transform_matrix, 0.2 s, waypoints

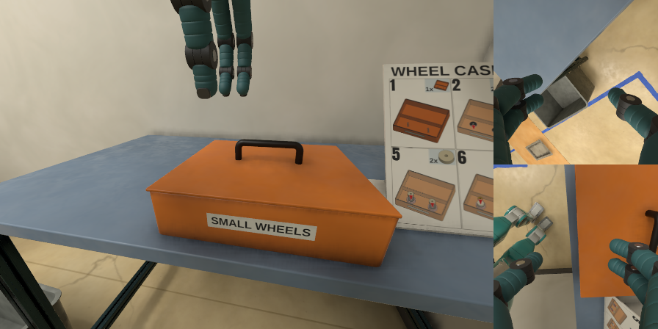R 377 -127 228, 0 0 -100, 76 -65 0, 71, tips 0 -45 146, 12 43 147, -12 43 147. L 476 111 211, 39 1 -92, -92 -1 -39, 69, tips 0 44 145, 12 -43 147, -12 -43 146. Base. Head -30 22. Camera 188 -46 218, 80 -46 -37, -50 -87 0
right matrix: 0.652 0.758 0.004 0.377 0.758 -0.652 0.001 -0.127 0.003 0.002 -1.000 0.228; gripper: 0.071; thumb: 0.000 -0.045 0.146; index: 0.012 0.043 0.147; middle: -0.012 0.043 0.147
left matrix: 0.011 -0.922 0.387 0.476 -1.000 -0.008 0.011 0.111 -0.008 -0.387 -0.922 0.211; gripper: 0.069; thumb: 0.000 0.044 0.145; index: 0.012 -0.043 0.147; middle: -0.012 -0.043 0.146
base: 0.000 0.000 0.000
head: -0.524 0.383

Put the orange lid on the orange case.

right matrix: 0.652 0.758 0.003 0.377 0.758 -0.652 0.001 -0.127 0.002 0.002 -1.000 0.228; thumb: 0.000 -0.045 0.145; index: 0.012 0.044 0.146
left matrix: 0.011 -0.922 0.386 0.476 -1.000 -0.008 0.012 0.111 -0.008 -0.386 -0.922 0.210; gripper: 0.070
base: -0.018 0.029 0.000
head: -0.523 0.385
